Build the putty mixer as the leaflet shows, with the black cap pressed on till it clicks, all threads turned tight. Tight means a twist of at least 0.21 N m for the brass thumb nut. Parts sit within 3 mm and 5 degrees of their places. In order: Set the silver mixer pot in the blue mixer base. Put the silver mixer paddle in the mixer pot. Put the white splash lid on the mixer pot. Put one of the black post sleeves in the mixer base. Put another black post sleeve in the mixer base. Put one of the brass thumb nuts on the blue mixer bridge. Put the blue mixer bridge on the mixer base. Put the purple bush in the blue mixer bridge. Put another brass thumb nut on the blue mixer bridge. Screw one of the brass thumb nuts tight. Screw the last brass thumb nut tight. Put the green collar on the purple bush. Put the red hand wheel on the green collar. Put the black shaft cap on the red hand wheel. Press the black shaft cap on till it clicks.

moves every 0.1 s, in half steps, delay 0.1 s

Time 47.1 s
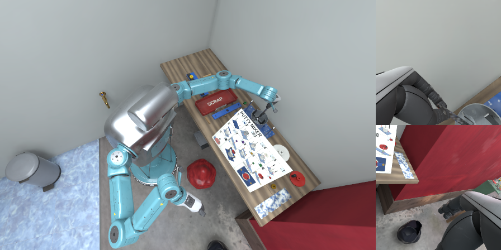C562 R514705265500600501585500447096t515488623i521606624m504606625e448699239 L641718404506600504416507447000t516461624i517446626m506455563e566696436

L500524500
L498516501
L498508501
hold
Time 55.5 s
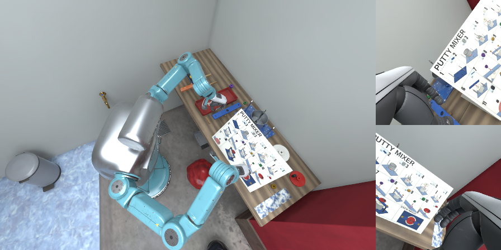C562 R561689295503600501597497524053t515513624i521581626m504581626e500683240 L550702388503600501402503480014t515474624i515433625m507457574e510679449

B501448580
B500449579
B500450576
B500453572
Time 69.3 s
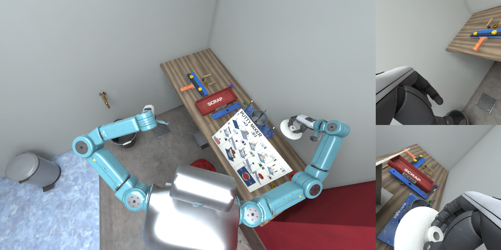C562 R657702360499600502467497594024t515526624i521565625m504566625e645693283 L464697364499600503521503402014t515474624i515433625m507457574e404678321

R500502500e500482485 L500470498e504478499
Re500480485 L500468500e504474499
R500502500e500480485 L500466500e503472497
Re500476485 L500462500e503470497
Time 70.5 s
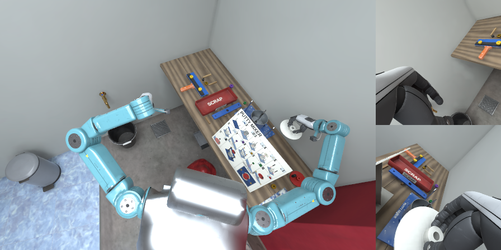C562 R657702360499600502467497594024t515526624i521565625m504566625e645679275 L464673364499600503521503402014t515474624i515433625m507457574e407659319

Re498468490 L500454500e503460497
Re498468490 L500454502e503460497
R500500500e498468490 L500454500e503460497
Re498470492 L500458500e503464497
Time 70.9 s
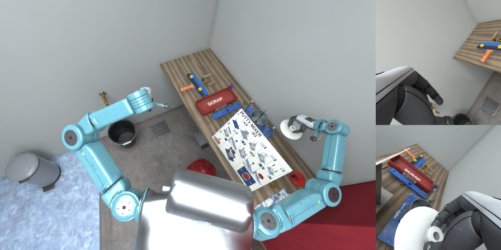C562 R657702360499600502467497594024t515526624i521565625m504566625e645672273 L464664364499600503521503402014t515474624i515433625m507457574e408651319

Re497474495 L500462500e503468497
Re497474495 L500462500e504468499
Re497472495 L500460500e504466499
Re497474497 L500462500e504468499
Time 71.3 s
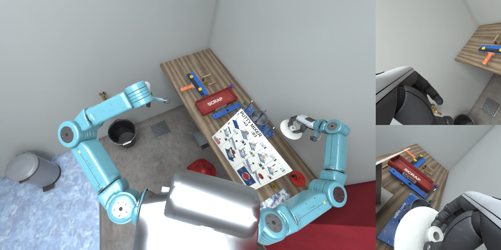C562 R657702360499600502467497594024t515526624i521565625m504566625e644667272 L464655364499600503521503402014t515474624i515433625m507457574e409644318

Re495478497 L500466500e502472500
R500498500e495474497 L498466500e502470500
Re495470497 L500464500e501468498
Re496472499 L500466500e502468500
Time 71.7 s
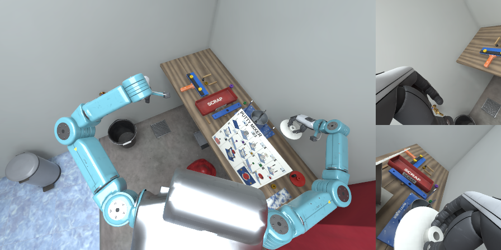C562 R657702360499600502467497594024t515526624i521565625m504566625e643661271 L464648364499600503521503402014t515474624i515433625m507457574e410637318

R500498500e494474500 L500468502e502470500
Re494476501 L500470502e502474500
Re496480501 L500472500e504478501
Re496484501 L500476500e505484503
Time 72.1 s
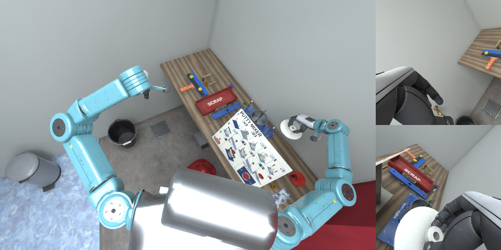C562 R657702360499600502467497594024t515526624i521565625m504566625e642656271 L464641365499600503521503402014t515474624i515433625m507457574e410631318

Re496486501 L500478500e505486503
Re498488500 L500482500e502488501
Re498492500 L500486500e502490501
R500496500e498492500 L500488500e502492501
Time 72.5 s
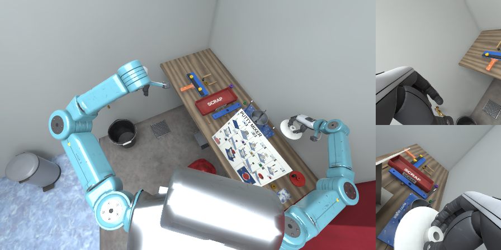C562 R657702360499600502467497594024t515526624i521565625m504566625e641653272 L464637365499600503521503402014t515474624i515433625m507457574e411628318

L500492500e500494500
hold
hold
hold
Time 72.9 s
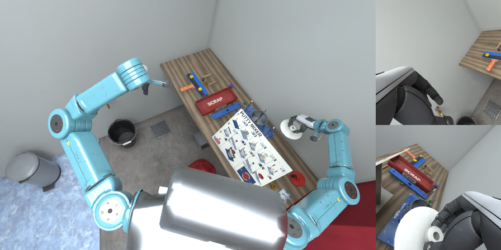C562 R657702360499600502467497594024t515526624i521565625m504566625e641652272 L464635365499600503521503402014t515474624i515433625m507457574e411627319

R501498498
R505498495 B500500502
R506498492 B500500504
R508498490500502500500 B500501505
R511498487500504500500 B500501506
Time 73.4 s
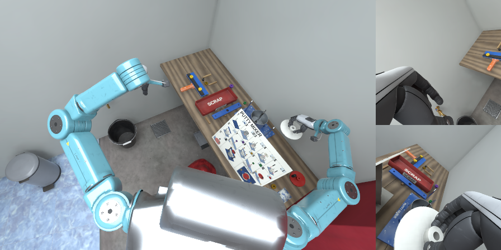C562 R657702360499600502466497594024t515526624i521565625m504566625e641652272 L463635364499600503521503402014t515474624i515433625m507457574e411627318

R514498482500504500500t502519494i500489497 B500500507
R518498479500504500500 B500500509
R519500477500504500500 B500500511
R521500475500506500500 B501501512
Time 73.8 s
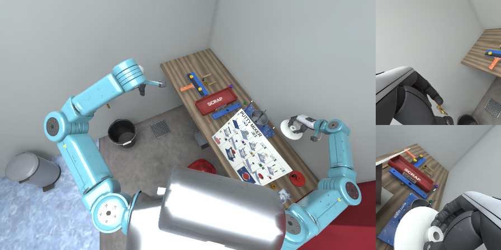C562 R658702360499600502467497594024t515526624i521565625m504566625e642652271 L460635363499600503523503403014t515474624i515433625m507457574e409627316

R522498471500506500500 B501501513
R524498469500506500500 B500501514
R528500466500506500500 B500501516
R532498462500506500500 B500501517
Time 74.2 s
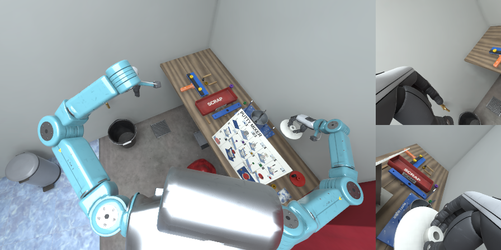C562 R657702360499600502467498594024t515526624i522565625m504566625e643651271 L455635362499600503527503404014t515474624i515433625m507457574e406627312

R532498460500508500500 B500501518
R532498461500508500500 B500501519
R534500457500508500500 B501501520
R536500453500508500500 B501501520
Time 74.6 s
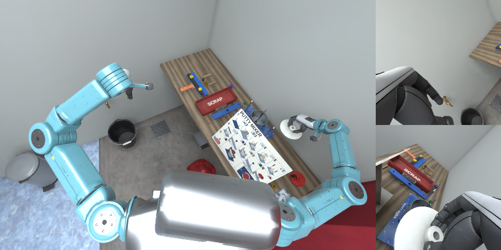C562 R657702360499600502467497594024t515526624i522565625m504566625e644649271 L448635358499600503532503405014t515474624i515433625m507457574e402627306

R539500453500510500500 B500501521
R540498452500510500500 B500501522
R540498449500508500500 B500501523
R541498447500508500500 B501501523
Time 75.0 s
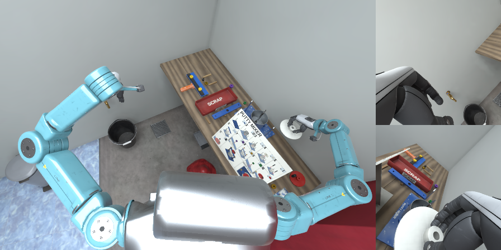C562 R657702360499600503467497594024t515526624i522565625m504566625e644645271 L441635354499600503538503408014t515474624i515433625m507457574e397627299

R542500448500510500500 B501501524
R543500447500510500500 B500501524
R542500446500510500500 B500501524
R543498444500510500500 B500501524
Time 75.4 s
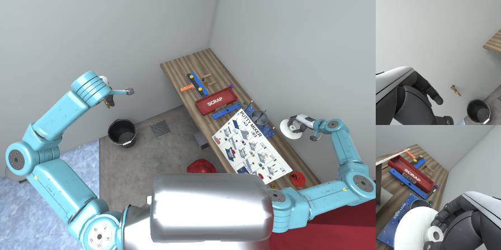C562 R657702360499600503466497594024t515526624i522565625m504566625e644639272 L432635349498600503545503411014t515474624i515433625m507457574e393627291

R544498445498510500500 B501501525
R545500446498510500500 B501501525
R544500447500510500500 B501501525
R543500448500510500500 B500501524
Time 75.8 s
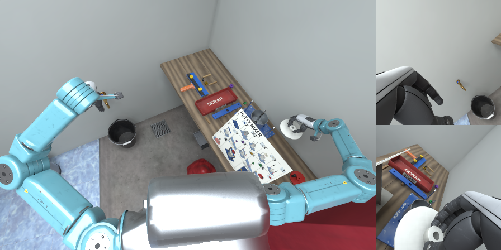C562 R657702360499600502466498594024t515526624i522565625m504566625e643632275 L424635343498600503552503414014t515474624i515433625m507457574e389627282

R542498446500510500500 B500501524
R543498447500510500500 B500502524
R542498449500510500500 B500502523
R540500452500510500500 B501501522
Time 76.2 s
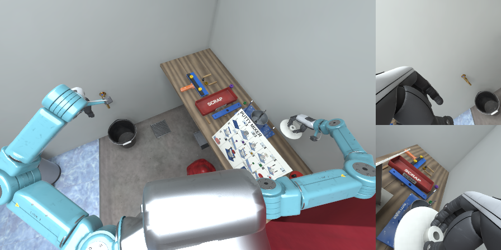C562 R657702360499600503466497594024t515526624i522565625m504566625e640627278 L417635336498600503558503418014t515474624i515433625m507457574e386627273

R539500450500510500500 B501501522
R540500453498510500500 B500501522
R536498455498508500500 B500501521
R535498457500508500500t503519495 B500501520
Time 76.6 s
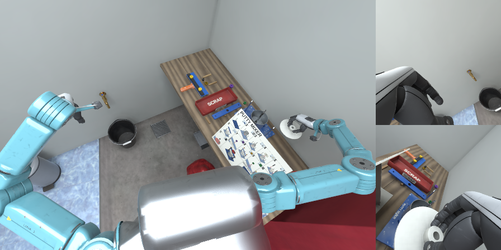C562 R657702360499600502467497594024t515526624i522565625m504566625e638624281 L410635330498600502563503422014t515474624i515433625m507457574e384627265

R533500459500508500500 B500501518
R531500461500508500500 B501501517
R531498463501506498500 B501501517
R529500467500506500500 B500500516
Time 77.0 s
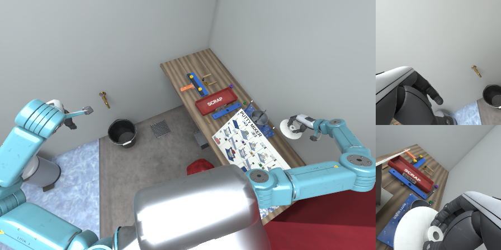C562 R657702360499600502467497594024t516526624i522565625m504566625e636623283 L405635324498600502567503426014t515474624i515433625m507457574e382627257

R526500468500506500500 B500500514
R524500470500506500500 B500501513
R521500475498504499500 B500501512
R516498478500504500500 L498500499 B500500511
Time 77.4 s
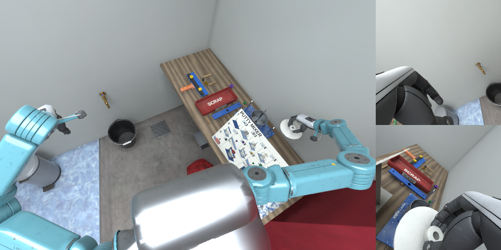C562 R657702360499600503467497594024t516526624i522565625m504566625e634623284 L401635319497600502571503429014t515474624i515433625m507457574e382627252

R516498480500504500500 B500500509
R514500484500504500500 B500501507
R511500487 B500501506
R508498490500502500500 B501500505
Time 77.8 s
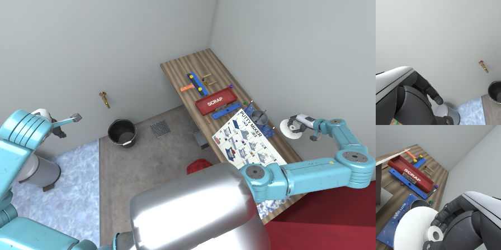C562 R657702360499600502467497594024t516526624i522565625m504566625e633623285 L399635316497600502573503431014t515474624i515433625m507457574e381627248

R505498493 B501500504
R503500497
hold
hold
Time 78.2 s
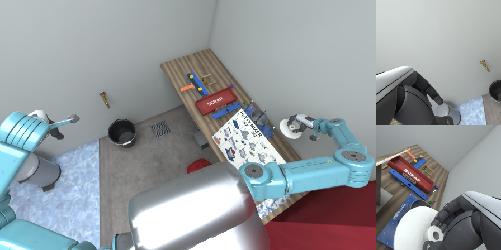C562 R657702361499600502466497594024t516526624i522565625m504566625e632623285 L397635315497600502573503432014t515474624i515433625m507457574e381627247

hold
R500500500
hold
hold
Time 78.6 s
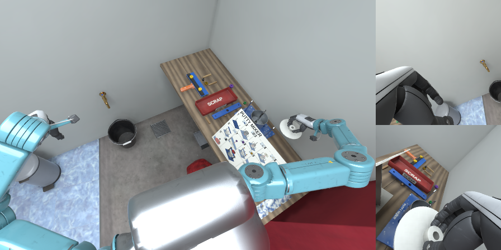C562 R657702360499600502466497594024t516526624i522565625m504566625e632623285 L397635315497600502573503432014t515474624i515433625m507457574e381627247

hold
R491504518500508500500
R483510538500516500500e499506513
R474516561500522500500e500516523
R471518575500528500500t501519495e497518531
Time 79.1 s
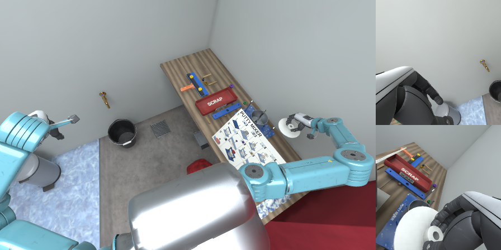C562 R655703364499600502471498596024t516526624i522565625m504566625e632623287 L398635314497600502573503432014t515474624i515433625m507457574e381627247

R463520584500532500500e493516545
R463518589501536498500e488508558
R463518591501536498500e481504570
R461520590502536501500
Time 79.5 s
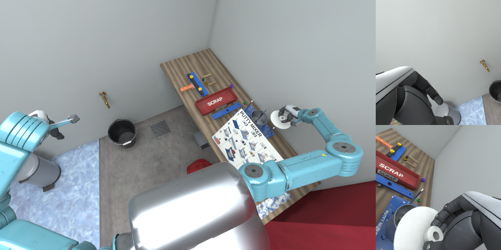C562 R649707381500600502493498600024t516526624i522565625m504566625e631627296 L398635314497600502573503432014t515474624i515433625m507457574e381627247

R463526584502534501500
R468528576502530501500
R476528557500524500500
R486522537501518498500
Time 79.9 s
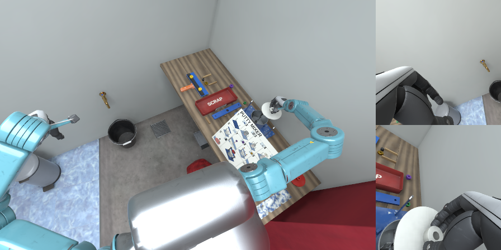C562 R641712398500600502516497599024t516526624i522565625m504566625e626630311 L397635315497600502573503432014t515474624i515433625m507457574e381627247

R495512519
R500504506
R500500500502500501500
hold
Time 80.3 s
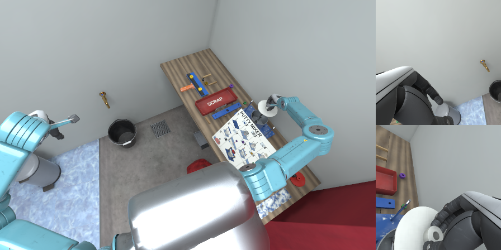C562 R639715403501600503524497597024t516526624i522565625m504566625e624636314 L398635315497600502573503432014t515474624i515433625m507457574e381627247

hold
hold
R500502500
R499506502
R499510502
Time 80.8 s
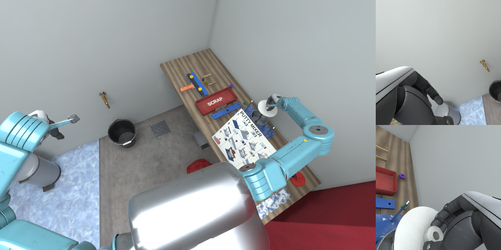C562 R639715403501600503524497597024t516526624i522565625m504566625e624636314 L397635315497600502573503432014t515474624i515433625m507457574e381627247

R501510503
R502510501
R500510500
R500510500
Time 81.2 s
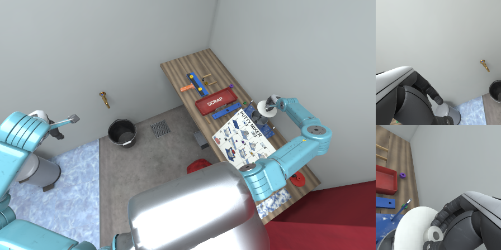C562 R639717404501600503524497597024t516526624i522565625m504566625e624637315 L397635315497600502573503432014t515474624i515433625m507457574e381627247

R500510500
R500510500
R500510500
R500510500
